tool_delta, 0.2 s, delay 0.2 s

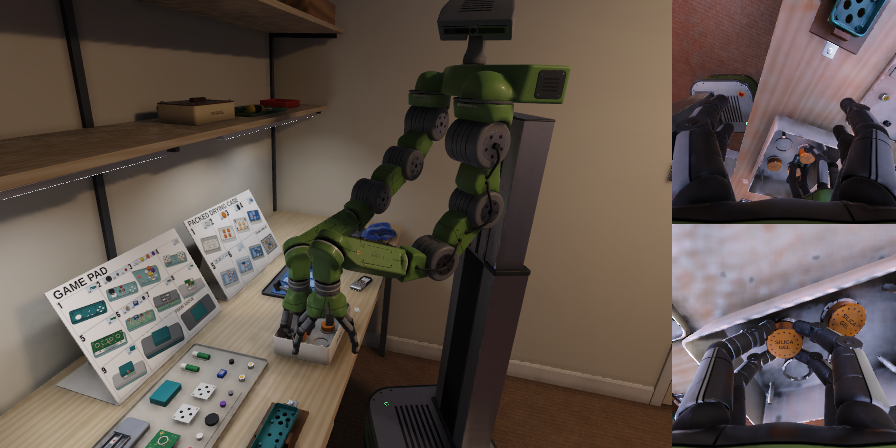R -83 701 964, 0 100 1, 55 -1 84, 17, tips 19 -16 146, 18 17 146, -18 18 146, -18 -17 146. L -5 615 801, -1 100 1, -100 -1 -7, 125, tips 18 71 147, 18 -70 147, -18 -70 147, -18 71 147. Base. Camera 730, 1 35 94, 100 -3 0

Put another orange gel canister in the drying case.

R500499508501500500485t499512495i500482493m500483493r500517493 L500500500500500500501i500500500m500500500r500499500 B500500500
